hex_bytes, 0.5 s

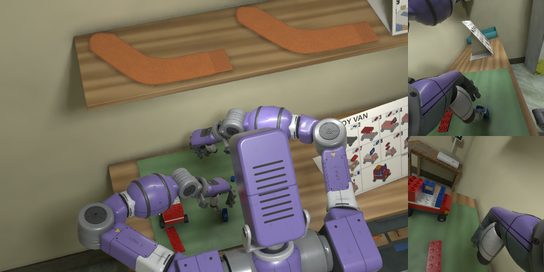R -7 1470 997, 0 100 0, -97 0 24, 0, tips 21 44 80, 17 48 124, 6 43 74, -10 40 66. L 67 1494 815, 20 96 -19, -75 2 -67, 26, tips 15 -27 124, 24 -67 125, 6 -68 125, -10 -40 66. Base. Camera 2361, 0 81 59, 100 0 0

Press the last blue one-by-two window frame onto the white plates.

800800800800800800FFF8008008008008008008008008008008008007EA7F88457705F1BC0B4E7F984380C8067D78028007E980F800807812800800800
